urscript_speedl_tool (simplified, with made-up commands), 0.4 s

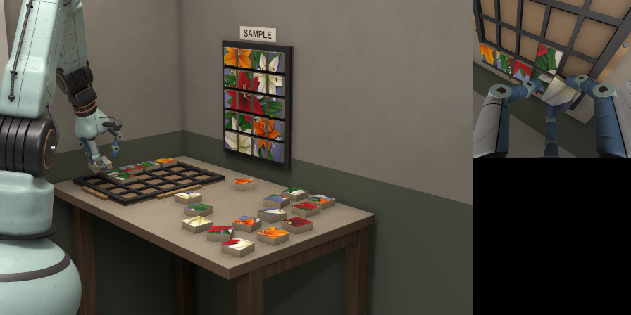R -361 467 1758, 19 93 31, -83 32 -45, 49, tips 0 -29 145, 31 15 146, -31 15 146. Base. Camera 542, 0 26 97, 100 1 0

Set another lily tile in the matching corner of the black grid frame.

speedl(in_tool([-0.048, 0.024, 0.025, 0.04, -0.05, -0.33]), a=5)
rq_move(194)
set_thumb([0.000, 0.000, 0.000])
set_index([0.000, 0.000, 0.000])
set_middle([0.000, 0.000, 0.000])
set_base([0.000, 0.000, 0.000])
